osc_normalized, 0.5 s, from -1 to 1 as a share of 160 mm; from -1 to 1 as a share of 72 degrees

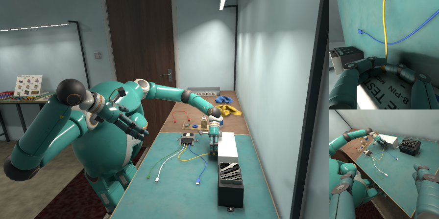R 330 -333 368, 29 73 -61, 73 -59 -35, 126, tips 0 -75 146, 12 74 147, -12 74 147. L 530 75 40, 10 -68 -73, -12 72 -69, 0, tips 0 11 128, 12 -3 132, -12 -11 132. Base. Camera 701 -926 631, -37 87 -31, 93 37 -7

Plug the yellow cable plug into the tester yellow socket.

[0.000, 0.000, 0.000, 0.000, 0.000, 0.000, -1.00, 0.000, 0.000, 0.000, 0.000, 0.000, 0.000, 0.000, 0.000, 0.000, 0.024, 0.014, 0.001, -0.047, -0.006, 0.001, 1.00, 0.000, 0.000, 0.000, 0.000, 0.000, 0.000, 0.000, 0.000, 0.000, 0.000, 0.000, 0.000]
